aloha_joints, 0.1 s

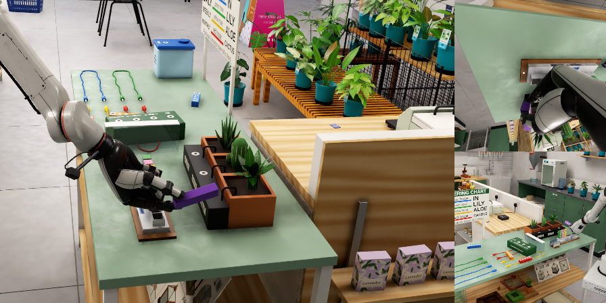R joints 54 26 110 79 27 100, 548 -537 98, 72 -67 -19, 17 44 -88, 9, tips 21 45 176, 22 86 178, 9 64 89, -14 61 80, -31 59 72. Torso joints 505. Base. Camera -80 -1566 773, 54 73 -41, 82 -57 7
[0.949, 0.456, 1.917, 1.378, 0.470, 1.749, 0.07, 0.021, 0.045, 0.176, 0.022, 0.086, 0.178, 0.009, 0.064, 0.089, -0.014, 0.061, 0.080, -0.031, 0.059, 0.072, 0.505, 0.000, 0.000, 0.000]

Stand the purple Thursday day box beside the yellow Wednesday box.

[0.932, 0.421, 1.950, 1.362, 0.398, 1.665, 0.00, 0.023, 0.070, 0.168, 0.026, 0.063, 0.169, 0.009, 0.064, 0.089, -0.014, 0.062, 0.079, -0.031, 0.059, 0.072, 0.505, 0.000, 0.000, 0.000]
